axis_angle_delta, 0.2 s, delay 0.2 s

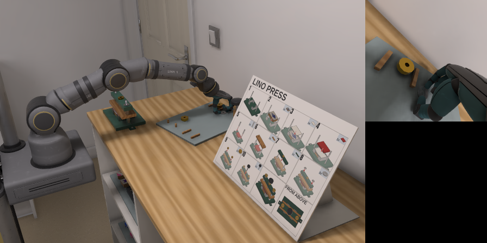R 720 -5 956, 0 0 -100, 100 -10 0, 10, tips 14 22 91, 15 53 92, 5 36 63. Base. Camera -3 -1328 1652, 34 83 -43, 91 -41 -7

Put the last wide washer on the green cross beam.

position: 0.0 0.1 -0.1; rotation: -0.11 0.99 0.04 0.1; gripper: 0.0; thumb: 0.1 0.4 -0.2; index: 0.1 -0.5 -0.2; middle: 0.0 0.0 -0.3
base: 0.0 0.0 0.0
